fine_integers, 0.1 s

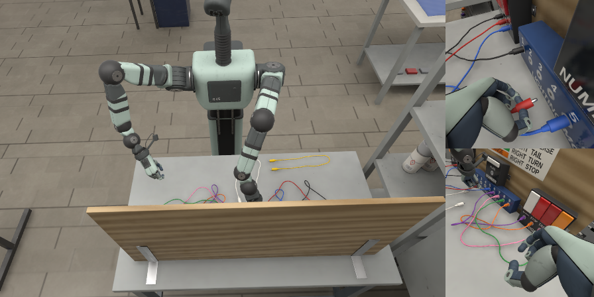R 403 -288 147, -11 41 -91, 97 26 0, 10, tips 14 24 91, 14 55 92, 5 37 62, -8 34 55. L 614 136 32, 58 -24 -78, 9 -93 35, 2, tips 14 -29 90, 16 -50 92, 5 -38 53, -9 -37 46. Base. Camera 1077 -1 1247, -59 -1 -81, 2 100 -3
40329,-28758,14674,-16849,-21985,-3721,992,1421,2350,9068,1442,5512,9179,546,3692,6194,-838,3364,5517,61354,13631,3246,26867,2774,8316,236,1387,-2906,9000,1622,-4966,9196,531,-3837,5252,-907,-3658,4631,0,0,0

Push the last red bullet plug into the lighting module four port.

40324,-28730,14680,-16848,-21983,-3706,1039,1434,2354,9068,1432,5492,9177,544,3669,6186,-841,3382,5460,63068,13500,3236,26942,3074,8238,0,1553,-3842,8606,1727,-3999,8671,532,-3836,5274,-910,-3661,4623,9,-1,-1
